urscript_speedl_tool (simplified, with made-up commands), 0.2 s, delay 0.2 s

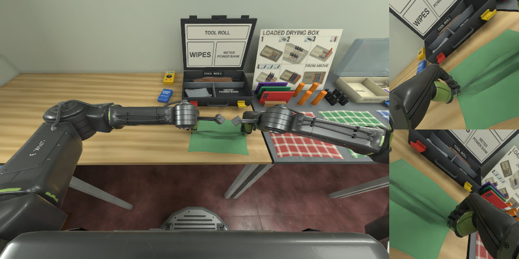R 213 476 361, 0 100 3, 2 -3 100, 0, tips 16 31 123, 21 45 124, 4 45 125, -13 47 122, -28 49 109. L -3 477 372, 1 100 1, -8 1 -100, 0, tips 15 -36 125, 21 -49 125, 7 -50 125, -13 -47 121, -27 -49 109. Base. Head 0 52. Camera 505, 0 79 61, 100 0 0

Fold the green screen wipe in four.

right: speedl(in_tool([0.014, 0.014, -0.133, 0.00, 0.00, 0.00]), a=5)
right: rq_move(255)
right: set_thumb([0.000, 0.000, 0.000])
right: set_index([0.000, 0.000, 0.000])
right: set_middle([0.000, 0.000, 0.000])
right: set_ring([0.000, 0.000, 0.000])
right: set_little([0.000, 0.000, 0.000])
left: speedl(in_tool([-0.013, -0.011, -0.133, 0.00, 0.00, 0.00]), a=5)
left: rq_move(255)
left: set_thumb([0.000, 0.000, 0.000])
left: set_index([0.000, 0.000, 0.000])
left: set_middle([0.000, 0.000, 0.000])
left: set_ring([0.000, 0.000, 0.000])
left: set_little([0.000, 0.000, 0.000])
set_base([0.000, 0.000, 0.00])
set_head([0.00, 0.00])
